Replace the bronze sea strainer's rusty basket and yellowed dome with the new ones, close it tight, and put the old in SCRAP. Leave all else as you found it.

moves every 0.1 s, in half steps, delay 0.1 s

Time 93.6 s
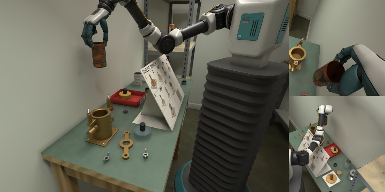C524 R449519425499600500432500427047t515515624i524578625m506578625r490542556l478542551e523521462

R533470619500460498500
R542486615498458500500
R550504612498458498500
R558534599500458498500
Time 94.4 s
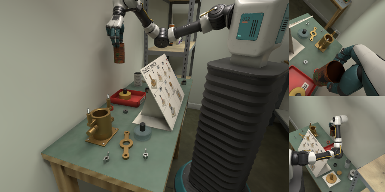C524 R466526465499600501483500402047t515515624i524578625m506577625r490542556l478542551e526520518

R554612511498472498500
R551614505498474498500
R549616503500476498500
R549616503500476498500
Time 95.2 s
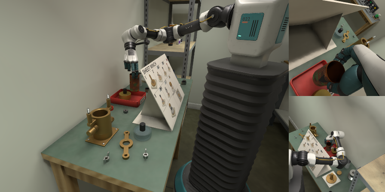C524 R484568469500600500516500401047t515515624i524578625m506578625r490543556l478542551e541517540

hold
R502498498
hold
hold
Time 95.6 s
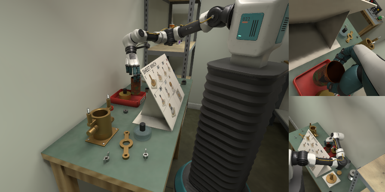C524 R485571469500600500518500402047t515515624i524578625m506578625r490543556l478542551e542520540

hold
hold
R500496498
hold
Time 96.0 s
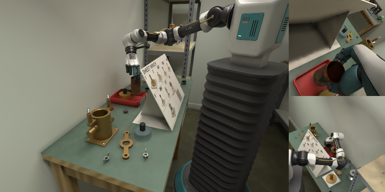C524 R485571469500600500518500402047t515515624i524578625m506578625r490543556l478542551e542520540

hold
hold
R502516498
R502534498
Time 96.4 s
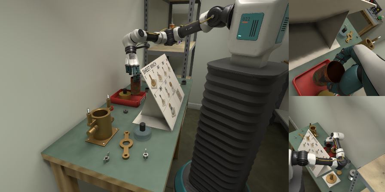C524 R485571469500600500518500402047t515515624i524578625m506578625r490543556l478542551e542520539

R502546498
R502544500
R502538500
R502528500
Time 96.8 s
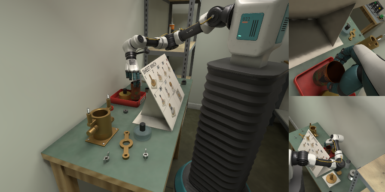C524 R485580469500600500518500402047t515515624i524578625m506578625r490543556l478542551e543528537

R504514497
hold
hold
hold
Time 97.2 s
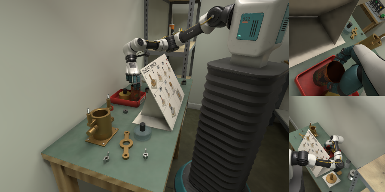C524 R485583469500600500518500402047t515515624i524578625m506578625r490543556l478542551e544531535

Rt501527494i499486498m501487497
Rt500509499i499495499m500496499
Rt500499500i500501500m500501500
Rt500497500i500503500m499503500
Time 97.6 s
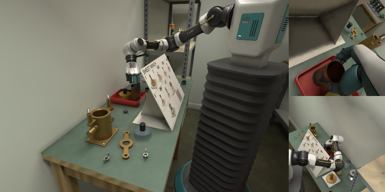C524 R485583469500600500518500402049t514514624i524578625m506578625r490543556l478542551e544531535

Rt500496500i500505500m500505500
Rt501485500i500516500m500516500r500499502l501498502
Rt501487500i500513500m501513500r500498506l501497504
Rt501492500i500507500m501507500r500499504l500499504
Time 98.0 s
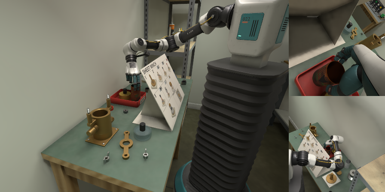C524 R485583469500600500518500402069t515505625i524590626m506589626r490542557l478541552e544531535

R500494500r500499503l500499503
R500474500t500501500m500499500r500500502
R498450500500502500500t500501500l500500502
R485440506500514500500r500500502l500500502
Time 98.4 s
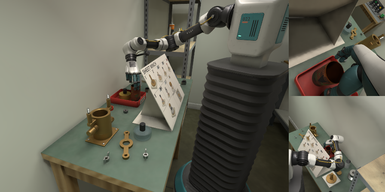C524 R485581469500600500518500402077t515501625i524593626m506592625r490541562l478539556e544530536

R470448514500526500500r500500502
R459460522500532500500r500500502l501500502
R460470520500532500500r500500502
R473480512
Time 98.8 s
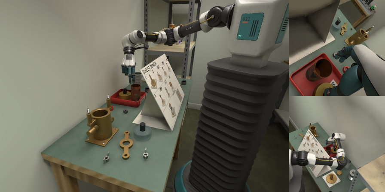C524 R479572472500600500503500400076t515501625i524593626m506592625r490541564l478539558e542520540

R490490503500510500500r500499501l500500501
Rr500499501
hold
hold
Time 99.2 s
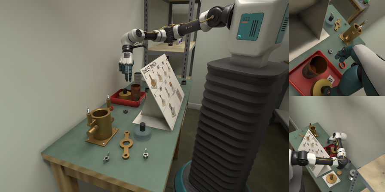C524 R476570473500600500495500400076t515501625i524593626m506592625r490540565l479539559e541517541

hold
B500500499
B501503491
B503508476
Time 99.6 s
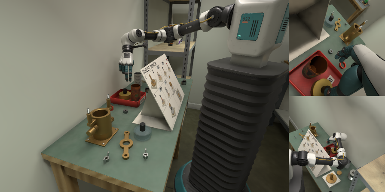C524 R476571474500600500495500400076t515501625i524593626m506592625r490540566l478539559e541517541

B505514458
B507519444
B508522434
B509524429
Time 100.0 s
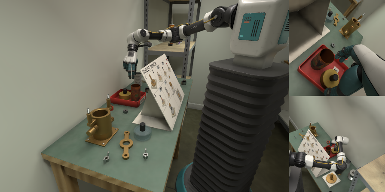C524 R483571487500600500483500402076t515501625i524593626m506592625r490540566l478539559e553516545

B508522431
B508520438
B506516449
B504512465
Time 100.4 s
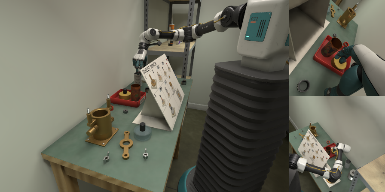C524 R495570504500600500464500407076t515501625i524592626m506592625r490540566l478539559e575516548

B502505483
hold
hold
hold
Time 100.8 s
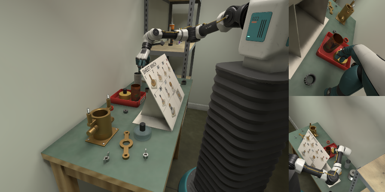C524 R498571508500600500460500408076t515501625i524592626m506592625r490540566l478539559e583517548

hold
hold
R492496517502506500500
R480496545502512500500
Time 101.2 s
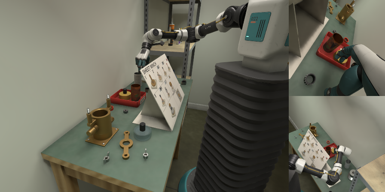C524 R498570508500600500460500408076t515501625i524592626m506592625r490540566l479539559e583517548

R468492575500518500500
R462490588500522500500
R459492595500524500500
R460500588502524502500
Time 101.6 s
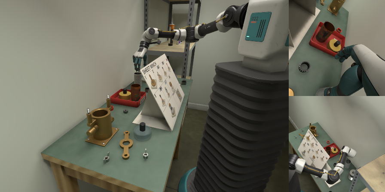C524 R492570523500600500449500414076t515501625i524592626m506592625r490540566l479539559e581516547

R471516565502518502500
R483530537502510500500
R496526513
R501510504
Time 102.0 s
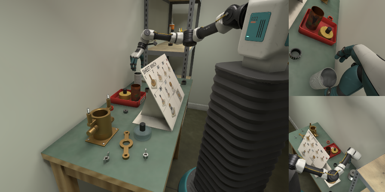C524 R486574534500600500440500420076t515501625i524592626m506592625r490540566l479539559e577522543

hold
hold
hold
hold
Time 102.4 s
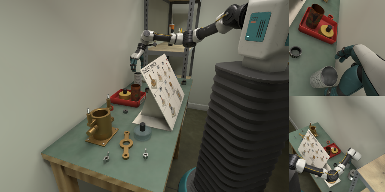C524 R486574535500600500440500420076t515501625i524592626m506592625r490540566l479539559e577523542

R498516502
R497538505
R498550502
R502544500
